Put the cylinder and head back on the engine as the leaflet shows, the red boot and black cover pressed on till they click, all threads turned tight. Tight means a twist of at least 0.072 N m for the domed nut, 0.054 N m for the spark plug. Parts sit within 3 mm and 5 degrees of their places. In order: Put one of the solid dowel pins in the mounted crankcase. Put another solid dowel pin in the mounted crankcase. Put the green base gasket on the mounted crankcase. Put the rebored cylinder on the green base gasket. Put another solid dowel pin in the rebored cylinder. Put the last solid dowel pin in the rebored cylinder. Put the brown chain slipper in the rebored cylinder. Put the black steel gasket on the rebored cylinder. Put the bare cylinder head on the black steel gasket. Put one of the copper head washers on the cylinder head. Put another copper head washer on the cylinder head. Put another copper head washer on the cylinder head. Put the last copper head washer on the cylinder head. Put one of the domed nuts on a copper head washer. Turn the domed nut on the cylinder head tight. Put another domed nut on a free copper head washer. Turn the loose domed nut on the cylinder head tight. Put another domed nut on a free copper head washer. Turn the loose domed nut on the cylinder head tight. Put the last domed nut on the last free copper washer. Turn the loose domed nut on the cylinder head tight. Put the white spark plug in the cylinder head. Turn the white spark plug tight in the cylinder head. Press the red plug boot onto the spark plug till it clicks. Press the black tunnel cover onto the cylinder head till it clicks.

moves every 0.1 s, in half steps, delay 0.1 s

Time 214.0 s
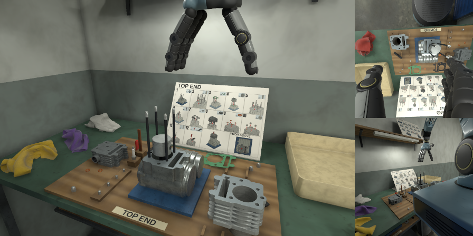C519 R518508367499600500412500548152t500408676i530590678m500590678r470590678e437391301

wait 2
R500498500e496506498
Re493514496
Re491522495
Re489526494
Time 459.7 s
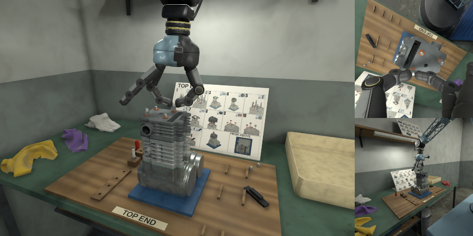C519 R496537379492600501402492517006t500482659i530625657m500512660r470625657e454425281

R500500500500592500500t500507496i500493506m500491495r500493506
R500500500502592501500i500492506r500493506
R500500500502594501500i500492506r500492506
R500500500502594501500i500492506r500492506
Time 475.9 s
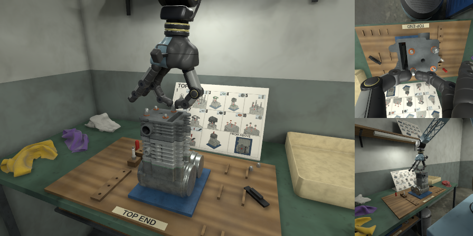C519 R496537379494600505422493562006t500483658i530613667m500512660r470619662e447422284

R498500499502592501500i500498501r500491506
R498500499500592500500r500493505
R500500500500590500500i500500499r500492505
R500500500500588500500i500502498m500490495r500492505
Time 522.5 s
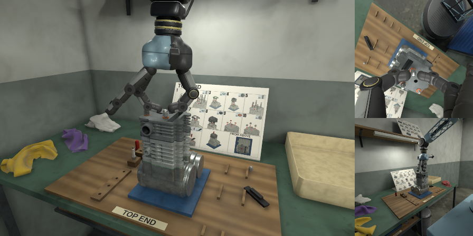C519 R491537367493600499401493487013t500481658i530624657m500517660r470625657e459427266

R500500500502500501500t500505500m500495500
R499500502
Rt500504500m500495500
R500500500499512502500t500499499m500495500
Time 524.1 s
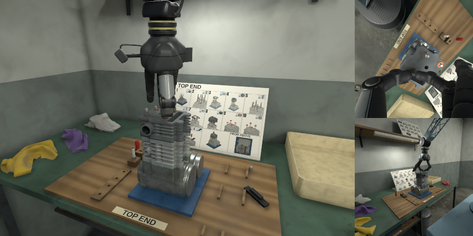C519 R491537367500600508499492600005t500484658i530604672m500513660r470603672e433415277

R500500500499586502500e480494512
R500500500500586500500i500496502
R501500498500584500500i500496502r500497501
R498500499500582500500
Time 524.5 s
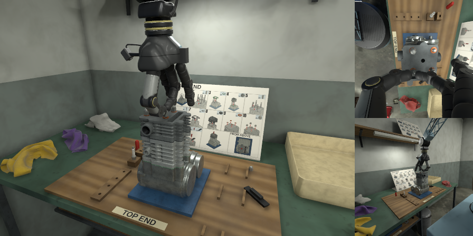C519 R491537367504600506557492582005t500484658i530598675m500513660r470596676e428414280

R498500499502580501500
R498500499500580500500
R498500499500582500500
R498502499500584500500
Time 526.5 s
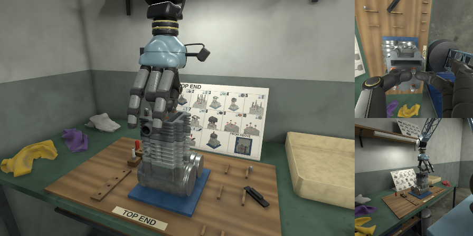C519 R491537367496600493454492412005t500484658i530595676m500513661r470594676e427416293

R497502501500490500500t500499500
R500502500500464500500t500498500m500502500
R500502500498432499500t500497500m500503500
R499502502498410499500t500496500m500503500e506500489
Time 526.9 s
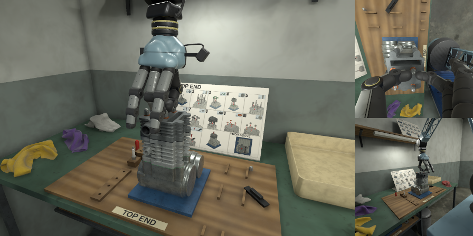C519 R491537367497600493467493406008t500483658i530596676m500514661r470594676e427416293

R499502502498404499500i500503498m500503500r500504498
R501500498500406500500t500499500i500515491r500515492
R498498499500408500500i500520487r500520489
R497498501500410500500t500501500i500518488r500520488
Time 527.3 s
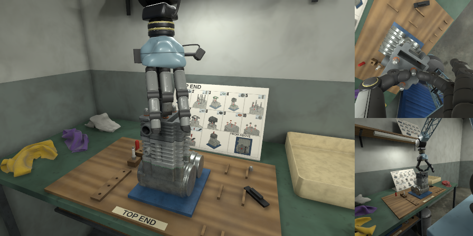C519 R491538367502600493533493406014t500480658i530604672m500517661r470603672e427415290

R500498500500410500500i500513490r500515490
R500500500500412500500i500509494r500510492
R500500500501412498500i500506495m500500499e501496482
R500500500501412498500i500504497r500504496
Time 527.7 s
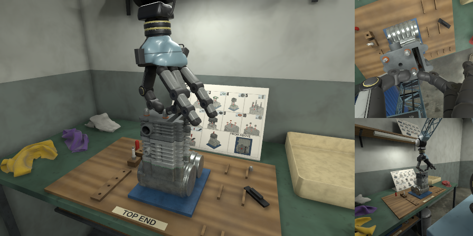C519 R491537367506600496582493444013t500481658i530622659m500518661r470621660e426414287

R499502497500414500500
R498502499498416499500r500504497
R500500500498416499500r500503497
R500500500500416500500r500503497
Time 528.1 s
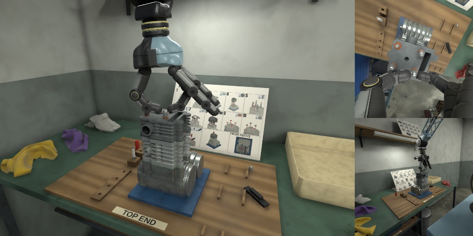C519 R491537367508600500600492501013t500481658i530624657m500517660r470623659e426414284

R501500498500416500500
R500498500500416500500e509500480
R500498500500416500500
R501500498500416500500
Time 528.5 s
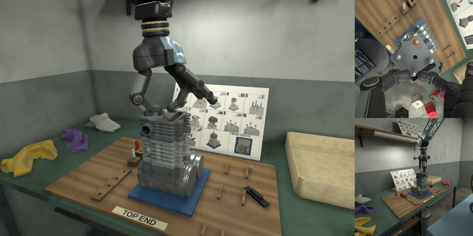C519 R491537367506600504581492558013t500481658i530624657m500517660r470624657e428414281

R501500498500416500500
R500500500500416500500
R500500500500416500500
R500500500500414500500e529508480
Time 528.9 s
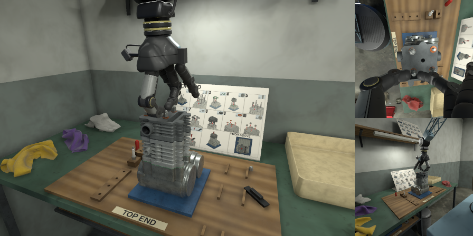C519 R491537367503600507535492594013t500481658i530624657m500517660r470624657e431414278

R501500498500412500500
R503500499500410500500
R502500501500408500500
R500500500500408500500
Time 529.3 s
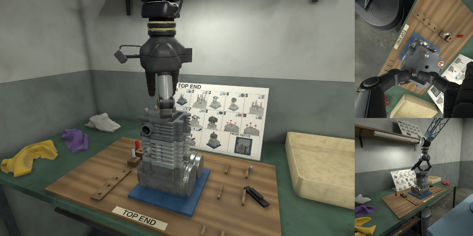C519 R491537367498600508472492596013t500481658i530624657m500517660r470624657e438417274

R501500498500408500500e551520478
R501500498500408500500
R500502500500408500500
R500502500500408500500
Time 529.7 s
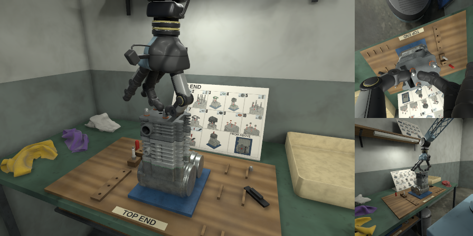C519 R491537367494600505419492558013t500481658i530624657m500517660r470624657e448421270

R500500500500408500500
R500500500498408499500e558534482
R500500500498424499500
R500502500500460500500
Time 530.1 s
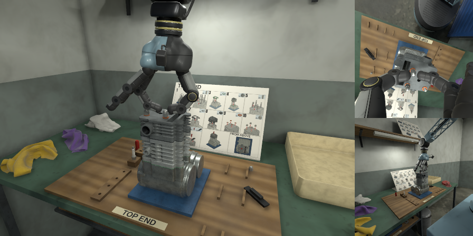C519 R491537367492600500400492497013t500481658i530624657m500517660r470624657e459427266

R500500500500488500500
hold
hold
R500498500t500503500m500497500
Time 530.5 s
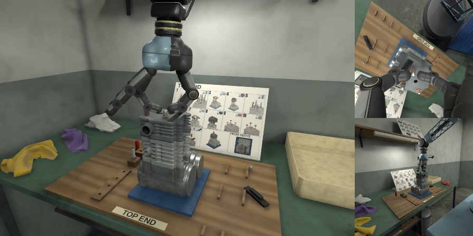C519 R491537367492600499401492486013t500481658i530624657m500517660r470624657e460428266

R499496502t500505500m500495500
hold
R499500502500506500500t500499500m500495500
R497500501500538500500m500495500
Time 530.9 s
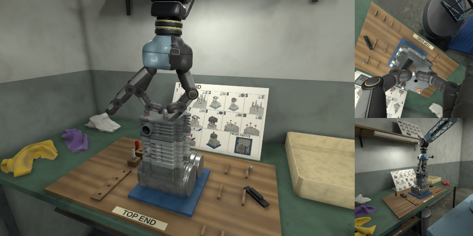C519 R491537367492600499401492487006t500484658i530624657m500513660r470624657e459427266

R497500501500572500500t500501499m500499499
R500500500500590500500t500504498i500496503m500496497r500496503
R501500498500592500500t500507496i500493506m500493495r500493506
R501500498500592500500i500493506r500492506
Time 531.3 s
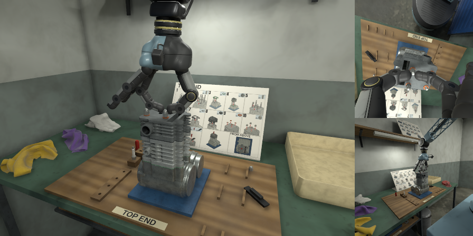C519 R491537367493600503407492536006t500483658i530622659m500512660r470622659e449422270

R498500499500594500500i500492506m500491495r500492506
R498500499502594501500i500492506r500492506
R498500499502592501500i500492506r500492505e457482515
R498500499500592500500t500507496i500492505r500492505
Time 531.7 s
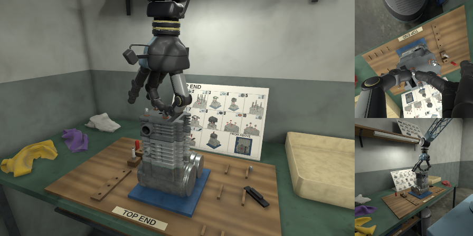C519 R491537367496600507449492586006t500483658i530613666m500512660r470613666e439417274

R498500499500592500500i500492505r500492505
R497500501500592500500i500493504r500492505
R497500501500590500500i500492504r500492505
R497500501500588500500r500491504
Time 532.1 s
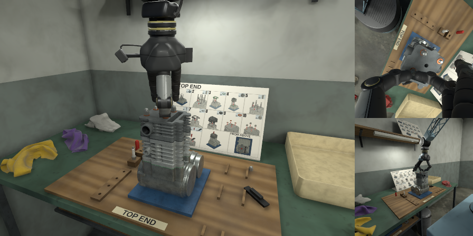C519 R491537367501600508512492599006t500483658i530604672m500512660r470603672e432415278

R497500501500584500500i500494503
R497500501500582500500i500494502r500495502e485496510
R497500501500582500500
R497500501500582500500
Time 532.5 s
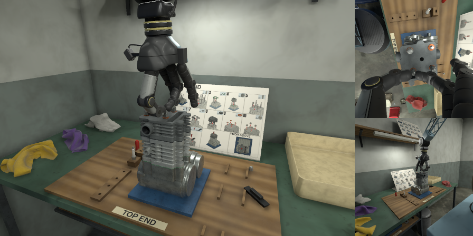C519 R492537367505600505566493575006t500483658i530596676m500513660r470595676e428414281

R497502501500580500500
R497502501500580500500
R497502501500582500500
R497502501500584500500
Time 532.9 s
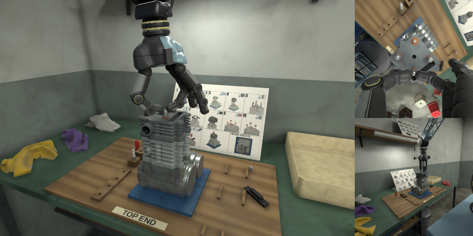C519 R491537367507600502596492526006t500484658i530594676m500513660r470594676e426414284

R497502501500584500500
R499502502500584500500e505504512
R499502502500586500500
R499502502500588500500
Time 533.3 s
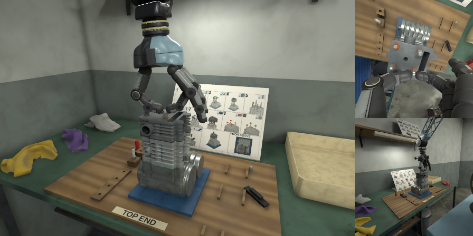C519 R491537367507600497594492467006t500484658i530594676m500513660r470594676e426414287

R499502502500588500500
R497502501500588500500
R497502501500590500500
R497502501500592500500
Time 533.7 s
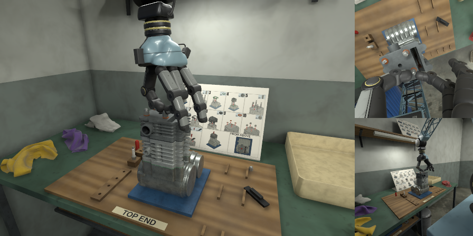C519 R491537367505600493556492418006t500484658i530594676m500513660r470594676e426415290

R498502499500592500500e510504510
R498502499499592502500
R498502499500592500500
R497502501500594500500
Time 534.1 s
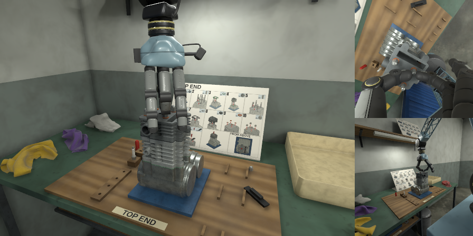C519 R491537367499600492494492401006t500484658i530594676m500513660r470594676e427416292

R497502501500574500500t500503499m500495498
R498502499500542500500t500499500m500499500
R501504498499510502500m500501500
R501504498499494502500m500502500
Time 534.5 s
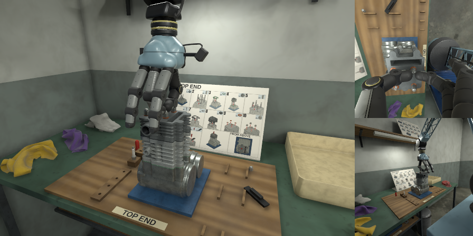C519 R491537367497600493453492412005t500484657i530594676m500512660r470594676e427416293

R502504501499470502500t500498500
R500502500500438500500t500497500i500502499m500503500r500502499
R499502502500414500500t500496501i500504498m500503500r500504498
R499502502498404499500t500495501
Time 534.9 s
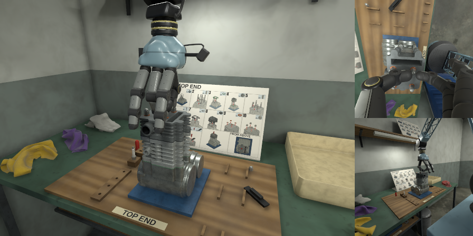C519 R491537367498600493480492402009t500483657i530595676m500515660r470595676e427415293

R500502500498406499500t500498501i500515493r500513493e505500487
R500500500500406500500i500518490r500520489
R501498498500408500500t500501500i500516490r500520488
R500498500500410500500i500515489r500515489
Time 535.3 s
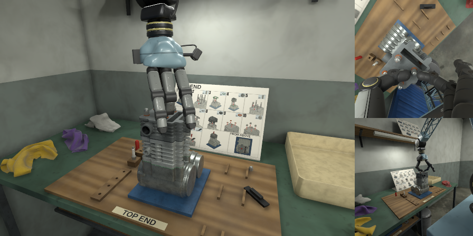C519 R491538367503600493545492411014t500480658i530610668m500517660r470612667e427415290

R498500499500412500500r500508493
R501500498500412500500i500508494
R501500498500412500500r500505496
R497500501500414500500
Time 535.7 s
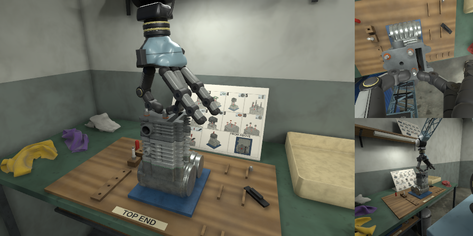C519 R492537367507600496589492455012t500481657i530624658m500517660r470620662e426414287

R497502501500416500500r500505496e503498481
R498500499500416500500r500502498
R501500498500416500500
R500500500501416498500r500501499
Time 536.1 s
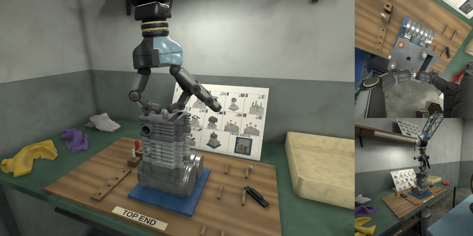C519 R491538367507600501599493514012t500481658i530624657m500517660r470623658e426414284

R500500500501416498500r500503497
R501500498500416500500
R501500498500416500500e517502482
R500500500500416500500
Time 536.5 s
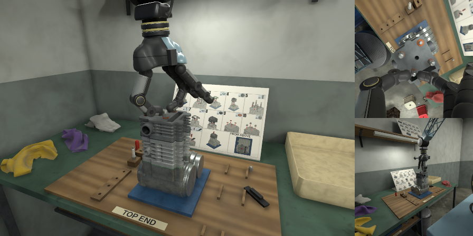C519 R491538367506600505574492567012t500481658i530624657m500517660r470623659e428414281

R501500498500416500500
R500500500500416500500
R500500500500414500500
R501498498500412500500
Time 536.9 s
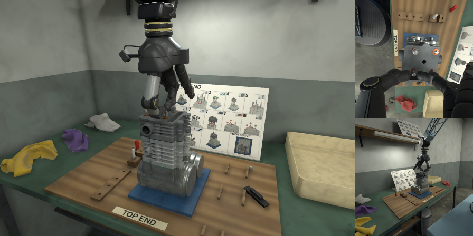C519 R491538367502600508523492597012t500481658i530624657m500517660r470622659e432415278

R502500501500410500500e540512481
R500500500498410499500
R501500498498408499500
R500500500500408500500e548520478
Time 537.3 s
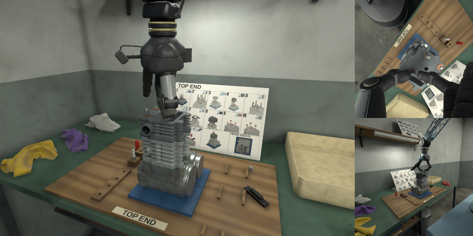C519 R491538367497600507460492591012t500481658i530624657m500517660r470622659e439417274

R502500501500408500500
R503502499499408502500
R500500500500408500500
R499500502500408500500
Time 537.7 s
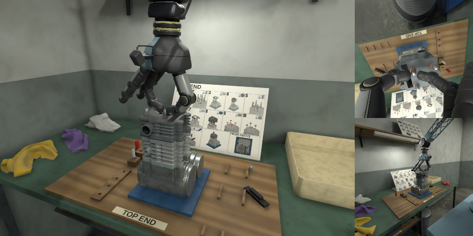C519 R491538367493600504412492547012t500481658i530624657m500517660r470622659e450422270

R500500500500408500500e556532481
R500502500498418499500
R501502498498452499500
R497498501500484500500
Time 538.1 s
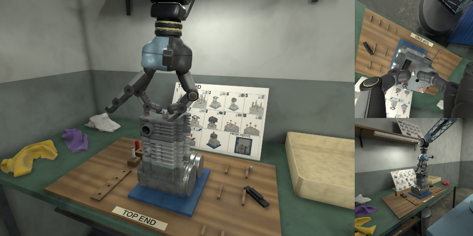C519 R491538367492600499401492489012t500481658i530624657m500517660r470622659e459427267

R497500501
hold
hold
R500498500500500500500t500501500m500499500r500502498
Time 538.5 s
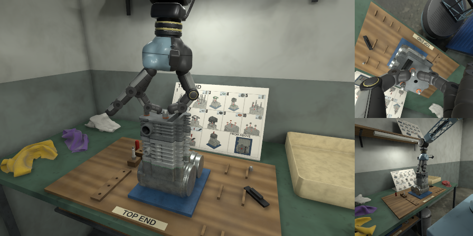C519 R491538367492600499401492487012t500481658i530624657m500517660r470622659e459427266

R500496500500498500500t500504500m500496500
R500498500t500505500m500495500
R500500500500506500500m500495500
R498500499500538500500t500499500m500495500
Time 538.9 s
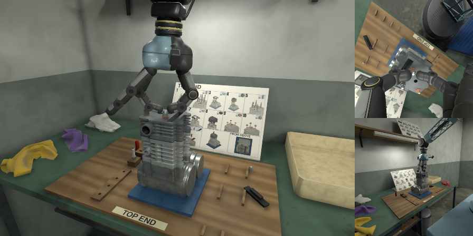C519 R491537367492600499401492486006t500483658i530624657m500513660r470621660e459427266

R497500501500572500500t500500499m500499499
R497500501500590500500t500502498i500499501m500496497r500502498
R500500500500594500500t500506497i500495504m500493496r500498502e452474517
R500500500500594500500t500507496i500491508m500491495r500494505
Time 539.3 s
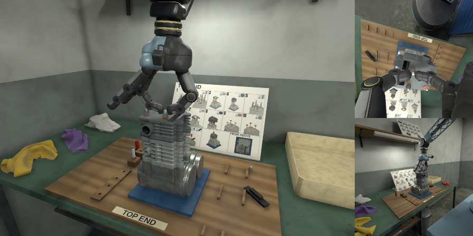C519 R491537367493600503407492535006t500482658i530624658m500512660r470621661e449422270

R500500500500592500500r500492506
R500500500500592500500t500507496i500492506r500491506
R498500499500592500500i500492506r500493505
R498500499500594500500i500492505r500492505
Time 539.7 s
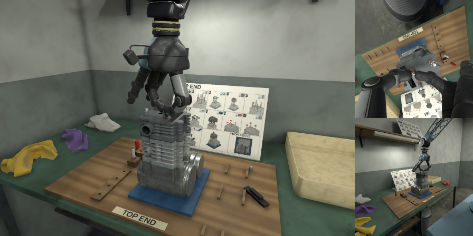C519 R491537367496600506448493585006t500483658i530614666m500512660r470611668e439417274

R498500499500592500500i500493505r500492505
R498500499500592500500
R498500499500590500500i500495503r500495503e471490511
R498500499501588498500i500500499r500496502
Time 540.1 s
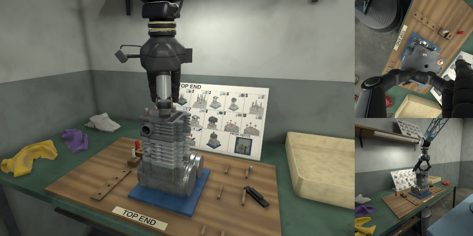C519 R491537367501600507512493599005t500483658i530607671m500512660r470603673e432415278

R498500499501584498500
R500500500500582500500i500498501m500490495r500498501
R500500500500582500500t500506497i500493504r500498501
R500500500500582500500
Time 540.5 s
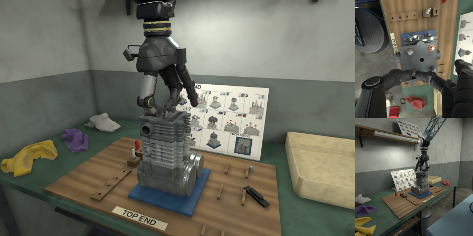C519 R491537367505600505566493575005t500484658i530605672m500513660r470600674e428414281

R498502499500580500500
R498502499502580501500
R498502499500582500500
R498502499500584500500e501502510
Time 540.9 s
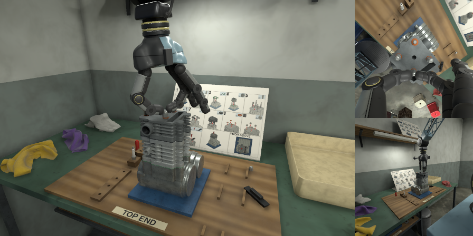C519 R491537367507600502596492527005t500484658i530599675m500513660r470599675e426414284

R498502499500584500500
R498502499500586500500
R498502499500586500500
R498502499500588500500
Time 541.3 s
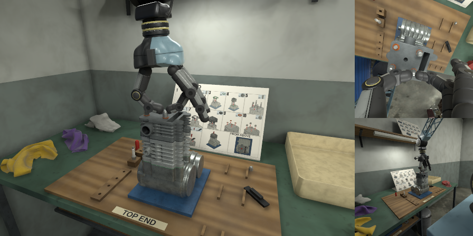C519 R491537367508600497594492467005t500485658i530599675m500513660r470599675e426414287

R496502498500588500500
R496502498499588502500
R496502498499590502500
R498502499500592500500e509504512
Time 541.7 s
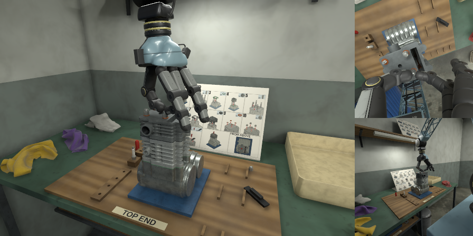C519 R491537367504600493557492418005t500485658i530599675m500513661r470599675e426415290

R497502501500592500500
R497502501500592500500
R497502501500592500500
R497502501500594500500
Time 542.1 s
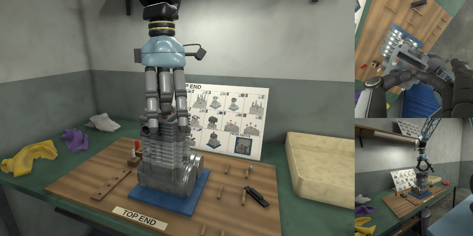C519 R491537367500600492494492400005t500485658i530599675m500513661r470599675e427415293

R497502501499574502500t500503498m500494497r500499500
R497504501499540502500t500500499m500499500r500501500
Rt500499500m500501500r500501500
R500504500500494500500m500502500
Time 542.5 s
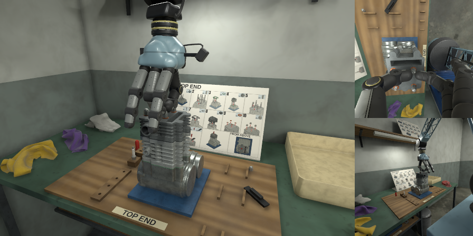C519 R491537367496600493454492412005t500485658i530599675m500513661r470599675e426416294

R500504500500472500500t500498500r500499500
R499504502497442501500t500497500m500502500
R499504502497420501500t500495500m500503500e511502492
R499504502497410501500t500495501m500503500
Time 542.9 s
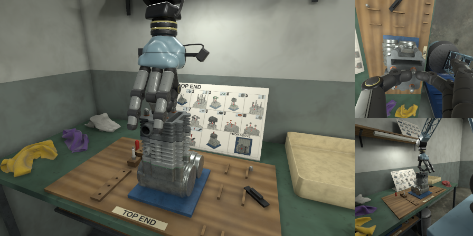C519 R491537367498600492478492403008t500483657i530599675m500515661r470598675e427416293

R501500498500412500500t500498501i500510494r500510494
R498498499500414500500i500514491r500515491
R500500500500414500500t500501500i500516490r500516490
R500500500500414500500i500515489r500515489
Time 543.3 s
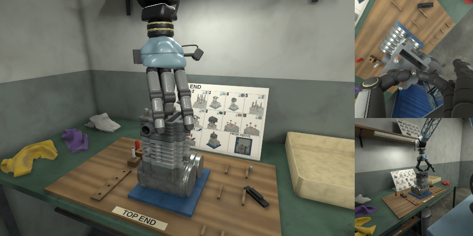C519 R491538367503600493539492408014t500480658i530609669m500517661r470609669e427415290

R500500500500414500500i500512491m500500499r500511491
R497498501500414500500i500508493r500508493
R500500500500414500500i500505496r500505496e501498482
R500500500500414500500
